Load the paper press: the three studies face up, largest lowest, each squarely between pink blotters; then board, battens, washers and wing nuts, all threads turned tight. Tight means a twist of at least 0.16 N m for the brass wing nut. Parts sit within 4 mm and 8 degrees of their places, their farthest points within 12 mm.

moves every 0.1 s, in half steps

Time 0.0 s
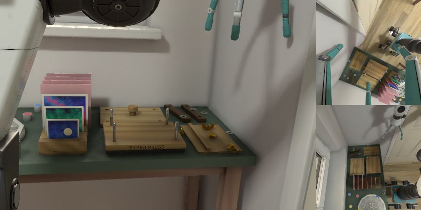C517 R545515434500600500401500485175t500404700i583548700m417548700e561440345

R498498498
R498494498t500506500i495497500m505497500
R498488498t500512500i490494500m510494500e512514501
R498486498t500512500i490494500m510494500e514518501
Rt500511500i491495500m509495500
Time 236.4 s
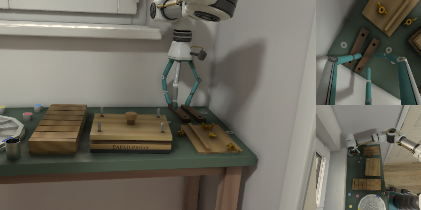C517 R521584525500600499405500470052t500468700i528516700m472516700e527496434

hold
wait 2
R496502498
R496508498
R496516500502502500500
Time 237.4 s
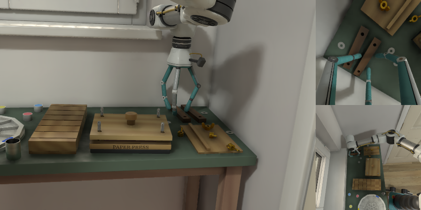C517 R521589525500600500404500471052t500468700i528516700m472516700e526498434

R498512498
hold
hold
hold
Rt500506500i495497500m505497500
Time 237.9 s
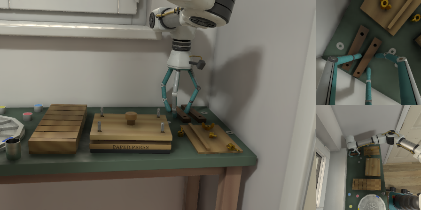C517 R521591525500600500404500471052t500468700i528516700m472516700e525499434

hold
Rt500506500i495497500m505497500
Rt500506500i495497500m505497500
Rt500506500i495497500m505497500
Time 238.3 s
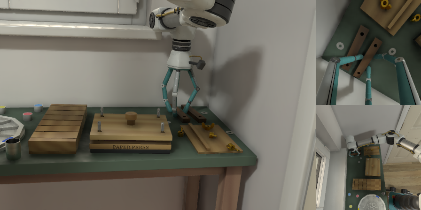C517 R521591525500600500404500471038t500475700i522513700m478513700e525499434

Rt500501500i495497500m505497500
Ri500500499m505496499
Rm505496499
Rm505496499
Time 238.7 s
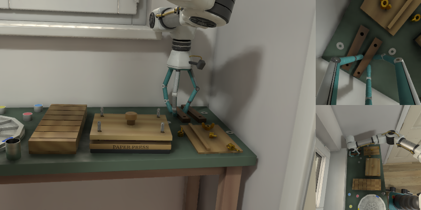C517 R521591525500600500404500471033t500475700i520512699m483511700e525499434

Rt500504499i498498500m502498499
Rt500508497i492495498m506495497
Rt500513496i487492496m510492496
hold
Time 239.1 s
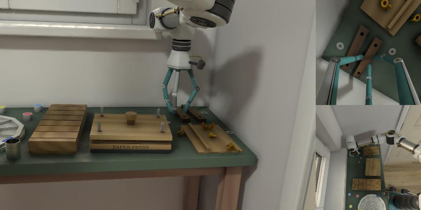C517 R521591525500600500404500471027t500476699i515511698m486511699e525499434

Ri495494498m509490496
Rt500510497i499493499m505490497
hold
hold
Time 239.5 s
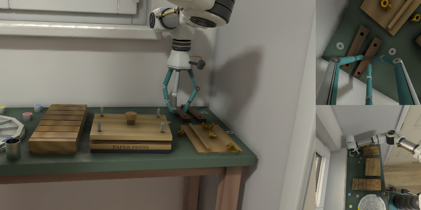C517 R521591525500600500404500471025t500476699i514510698m488510698e525499434

R498492498m503489498
R498484498
R496472498
R496458494i500493499m503489497
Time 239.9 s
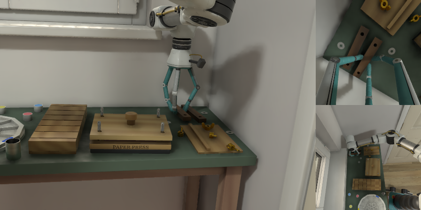C517 R521589525500600500404500471025t500475699i513510698m488509698e526498434

R493436483500502500500
R490416471
R483402459500504500500t500512497i500494499m502490498
R478400446500504500500e547460459
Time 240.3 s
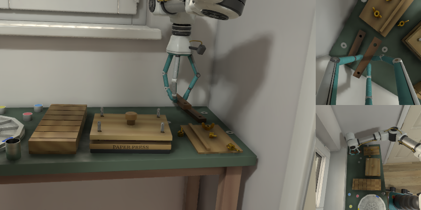C517 R520577521500600501404501472025t500475699i514509698m488509698e532494429

R471418428498506500500
R465442409498510502500i501493499
R458468395498512502500
R456484388500512502500
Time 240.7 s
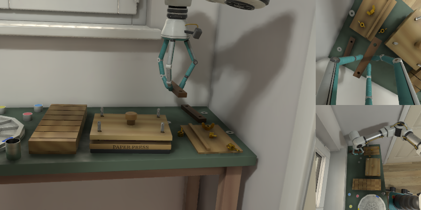C517 R515566510500600501403501476025t500475699i514509698m488509698e541489419

R454494386498512500500
R454498384498512500500
R452498386498512502500
R454500388500512502500
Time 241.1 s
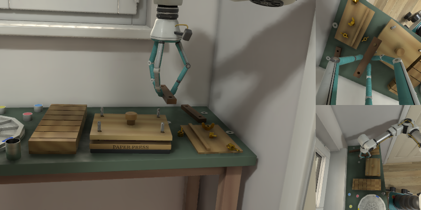C517 R507565488501600501401501484025t500475699i514508698m488509698e548486406

R458508395498512502500
R461516403498510500500
R469518426
R478514448
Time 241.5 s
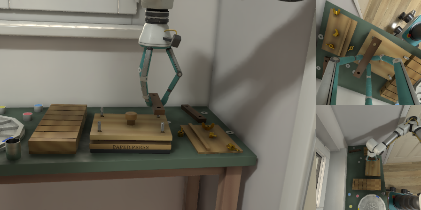C517 R501568472501600501400501490025t500475699i514508698m488509698e552484396

R488508473500502502500
hold
hold
hold
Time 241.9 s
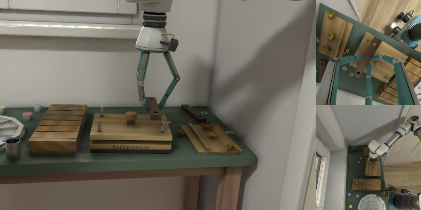C517 R500569468500600501400500491025t500475699i514508698m488509698e552484394

hold
R502498498
R510502499500500498500
R520506499500502498500
R526510502500504498500
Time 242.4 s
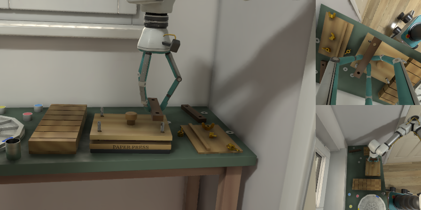C517 R501570468500600500400500491025t500475699i514508698m488509698e553483394

R522512502
R514514501502502498500
R504514498
R500516498
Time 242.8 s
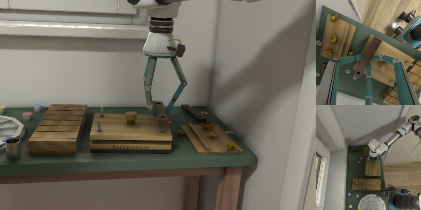C517 R505572469501600501400501493025t500475699i514508698m488509698e553483393

R498520498
R498526498
R498524498
R498520498
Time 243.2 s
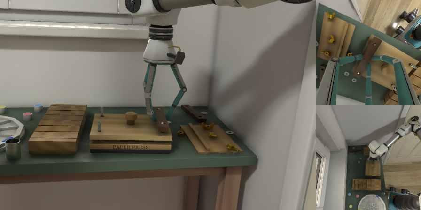C517 R505577469501600501400501493025t500475699i514508698m488509698e553485393

R496514498
R496508498
R498504500
Re502490502
